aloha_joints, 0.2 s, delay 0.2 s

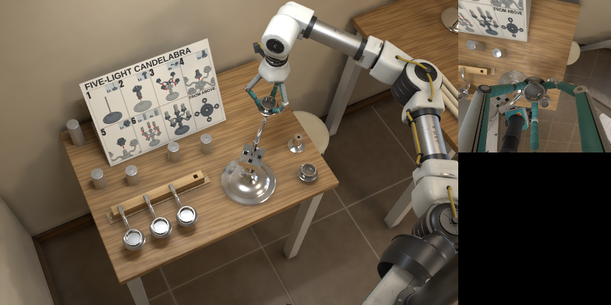R joints 93 52 -83 73 -93 98 -28, 610 -340 259, 0 -1 -100, -66 -75 1, 40, tips 0 -27 198, 22 13 198, -24 14 199. Torso joints 371. Base. Camera 100 443 1552, 32 -39 -86, -73 -69 4
[1.619, 0.915, -1.453, 1.279, -1.616, 1.703, -0.485, 0.23, 0.000, -0.027, 0.198, 0.022, 0.013, 0.198, -0.024, 0.014, 0.199, 0.371, 0.000, 0.000, 0.000]

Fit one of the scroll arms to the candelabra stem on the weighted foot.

[1.614, 0.909, -1.461, 1.280, -1.635, 1.692, -0.472, 0.14, 0.000, -0.006, 0.192, -0.002, -0.001, 0.190, 0.003, -0.003, 0.188, 0.364, 0.000, 0.000, 0.000]
